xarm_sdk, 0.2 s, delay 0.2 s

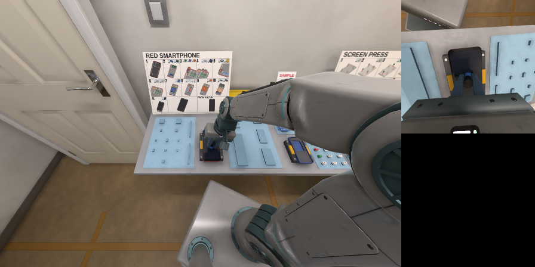R 277 265 44, -9 20 -98, -42 88 22, 19. Base. Head 26 55. Camera -12 181 553, 52 25 -82, 44 -90 0
arm.set_servo_cartesian([277.5, 265.1, 43.5, 167.2, 0.4, -154.3])
arm.set_gripper_position(144)
base.move(0.0, 0.0, 0.0)
head.move(25.9, 54.9)

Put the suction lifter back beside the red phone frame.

arm.set_servo_cartesian([276.1, 266.2, 52.6, 174.5, 0.3, -154.3])
arm.set_gripper_position(1)
base.move(-0.2, 0.1, 0.0)
